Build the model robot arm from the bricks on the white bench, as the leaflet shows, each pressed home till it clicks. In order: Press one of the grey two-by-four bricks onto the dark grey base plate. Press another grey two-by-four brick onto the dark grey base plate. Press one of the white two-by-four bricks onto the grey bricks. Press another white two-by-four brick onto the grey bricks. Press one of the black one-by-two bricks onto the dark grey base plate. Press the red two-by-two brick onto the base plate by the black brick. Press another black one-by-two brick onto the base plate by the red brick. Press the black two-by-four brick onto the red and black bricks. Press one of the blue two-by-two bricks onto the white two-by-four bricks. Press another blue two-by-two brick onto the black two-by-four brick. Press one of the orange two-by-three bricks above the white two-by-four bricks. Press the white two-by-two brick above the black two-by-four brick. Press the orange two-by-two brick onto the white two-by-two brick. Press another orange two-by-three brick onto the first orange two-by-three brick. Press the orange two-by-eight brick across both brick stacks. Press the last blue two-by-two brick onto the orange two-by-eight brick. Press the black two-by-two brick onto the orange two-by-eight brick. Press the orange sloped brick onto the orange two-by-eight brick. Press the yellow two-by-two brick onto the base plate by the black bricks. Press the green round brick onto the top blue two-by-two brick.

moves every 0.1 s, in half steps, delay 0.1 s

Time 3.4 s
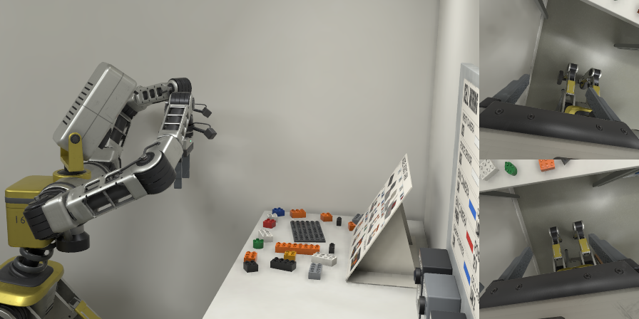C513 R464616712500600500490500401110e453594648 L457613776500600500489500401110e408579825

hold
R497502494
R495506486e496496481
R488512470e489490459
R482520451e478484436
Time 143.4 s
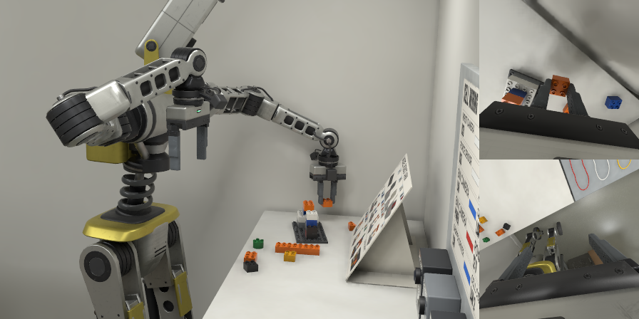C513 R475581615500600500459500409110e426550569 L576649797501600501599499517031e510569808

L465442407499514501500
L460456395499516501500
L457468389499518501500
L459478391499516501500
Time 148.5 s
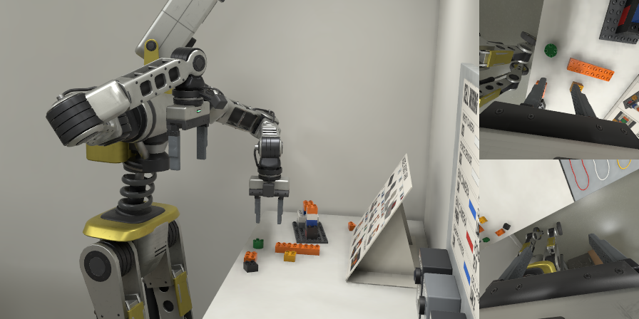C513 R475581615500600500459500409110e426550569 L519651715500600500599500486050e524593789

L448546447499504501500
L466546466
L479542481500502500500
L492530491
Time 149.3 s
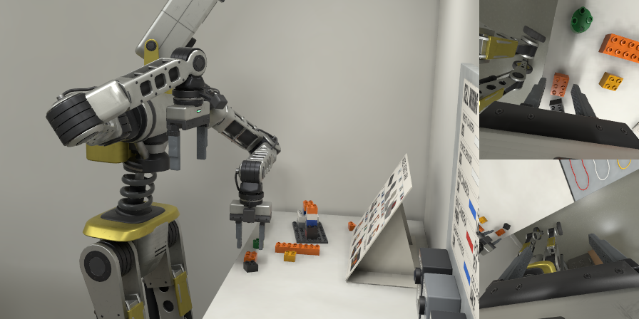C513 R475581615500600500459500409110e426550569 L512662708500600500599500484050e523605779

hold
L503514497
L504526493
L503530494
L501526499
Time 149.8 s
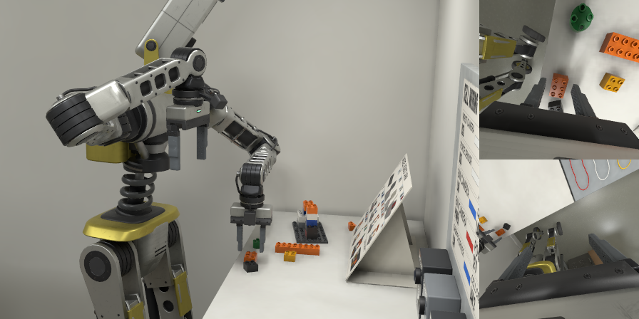C513 R476581615500600500459500409110e426550569 L513666707500600500599500484050e523606779

L500518500
L500510500
L500504500
hold
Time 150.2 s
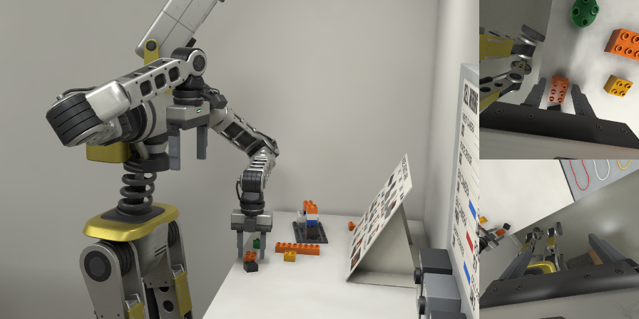C513 R475581615500600500459500409110e426550569 L513668707500600500599500484050e522607779

L500500500500500500470
hold
hold
hold
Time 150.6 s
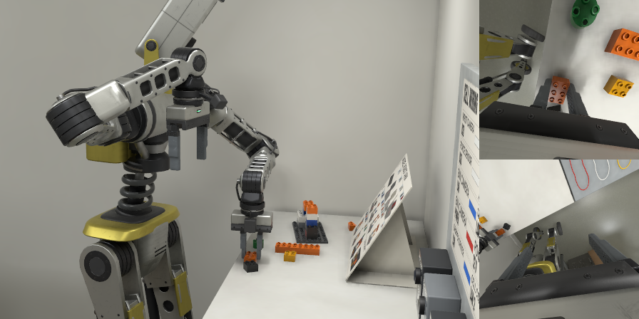C513 R475581615500600500459500409110e426550569 L513668707500600500599500484031e522607779

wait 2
L501488501
L503474506
L515456522
L528442542500498500500
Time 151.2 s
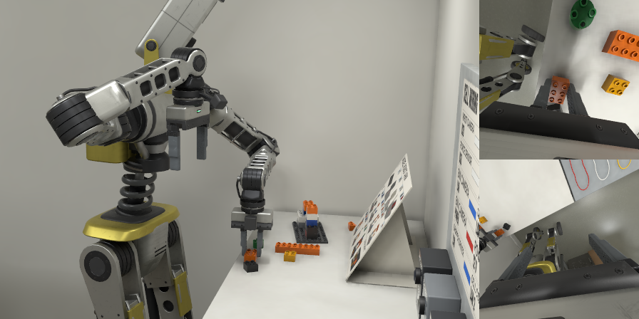C513 R475581615500600500459500409110e426550569 L513665708500600500599500484031e523604781

L546440570500496500500
L559444593500496500500
L567450607500494500500
L570454610500492500500
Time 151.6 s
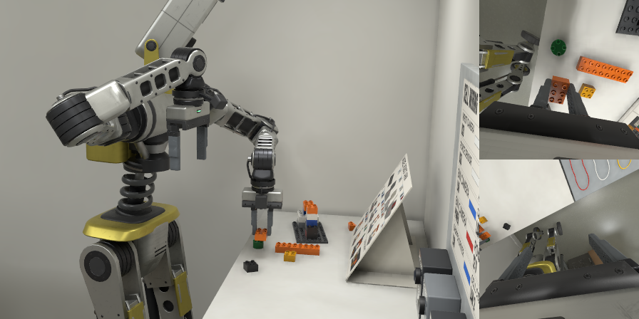C513 R476581615500600500459500409110e426550569 L524652724500600500599500487031e518584799

L572460610501492501500
L574462612501490501500
L574462612500490500500
L572462613499492499500
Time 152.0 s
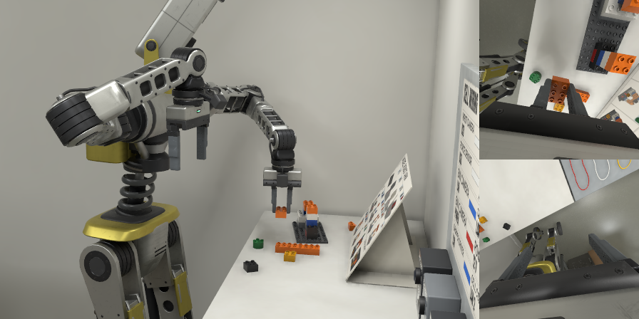C513 R475581615500600500459500409110e426550569 L541643751499600500600501494031e507564810

L571466612501492499500
L568474609501494499500
L560494594501496499500e486492505
L548514575500496500500
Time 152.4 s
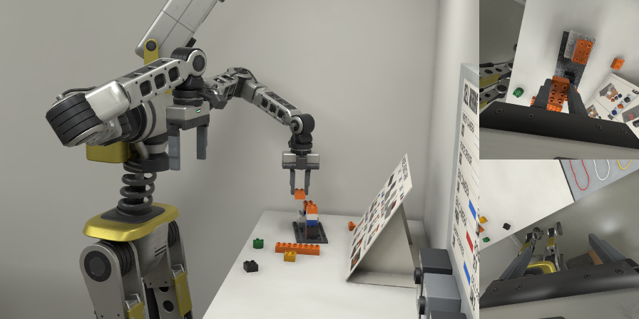C513 R475581615500600500459500409110e426550569 L556638774500600500600500499031e500556812

L529532546
L513540523
L505534509
L501522501
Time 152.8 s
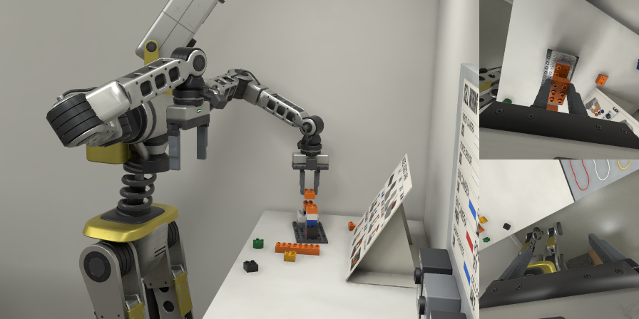C513 R476581615500600500459500409110e426550569 L560645780500600500600500500031e502559812

L500510500501500499500
hold
hold
hold
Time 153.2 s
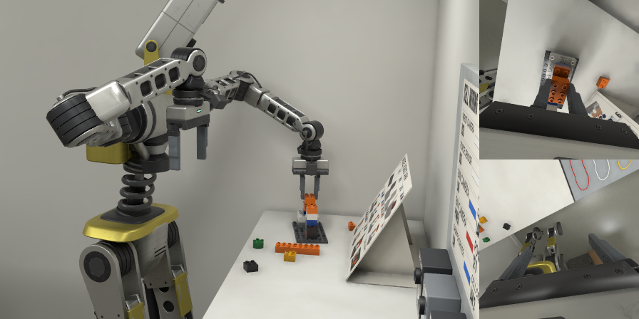C513 R475581615500600500459500409110e426550569 L560646781500600500600500500031e503560811

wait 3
L500502500
L501504499
L501506499
L500508500
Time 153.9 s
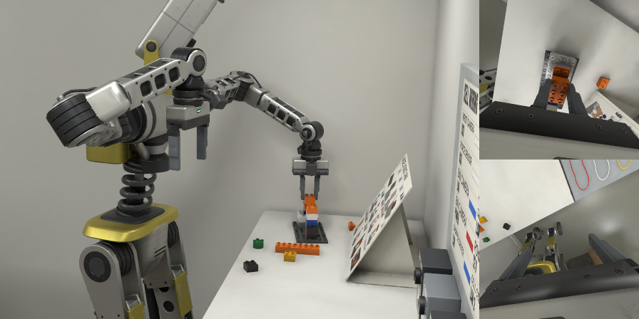C513 R475581615500600500459500409110e426550569 L561647780500600500600500500031e503560811

L497512500
L499514499
L500522500
L500528500
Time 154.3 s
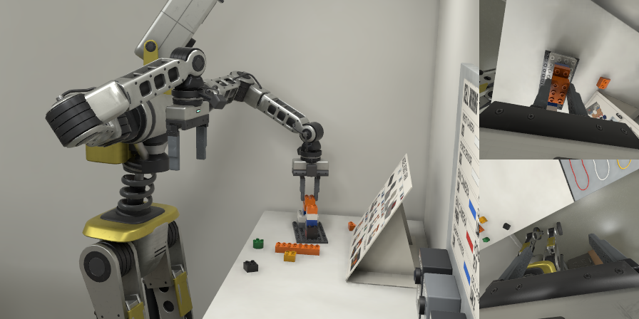C513 R475581615500600500459500409110e426550569 L561647780500600501600500500031e504560811

hold
hold
hold
L497512500
L497498500
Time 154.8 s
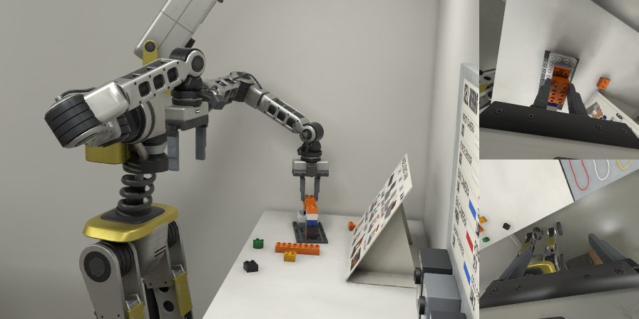C513 R475582615500600500459500409110e426550569 L561647780501600501600499500031e503560811

L499494499
hold
hold
L500502500
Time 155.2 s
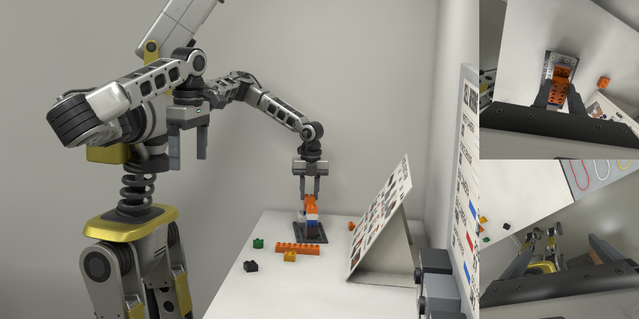C513 R475581615500600500459500409110e426550569 L560646780500600500600500500031e503560811

L500504500
L499506501
L500510500
L500514500
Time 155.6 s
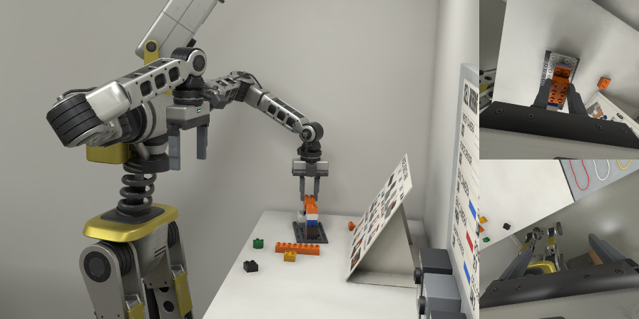C513 R475581615500600500459500409110e426550569 L560647780501600500600499500031e503560811

L500518500
L500524500
L500520500
hold
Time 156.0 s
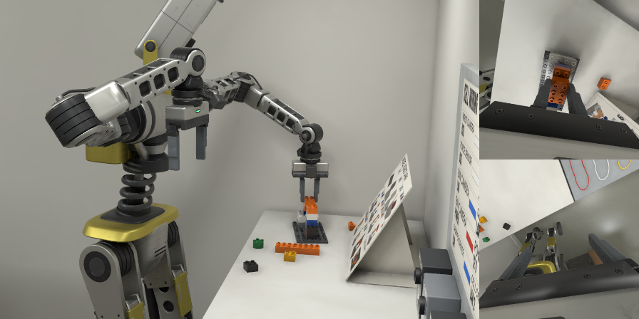C513 R475581615500600500459500409110e426550569 L560648780501600501600499500031e504561811

hold
L500510500
L500502500500500500500
L500500500
L500500500500500500519
hold
